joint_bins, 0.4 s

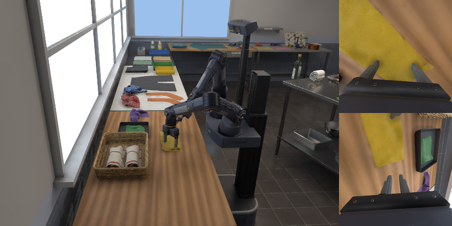R joints -74 48 -35 121 -62 19 21, 416 10 79, 59 -7 -81, 80 -10 59, 20. L joints 35 49 48 102 -65 63 -97, 469 219 14, 0 0 -100, -62 79 0, 91. Torso joints 490. Base. Camera 616 1813 905, -8 -92 -39, -100 8 2

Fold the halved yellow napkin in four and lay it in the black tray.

166 118 164 107 164 153 92 39 128 128 128 128 128 128 128 213 128 128 128 128
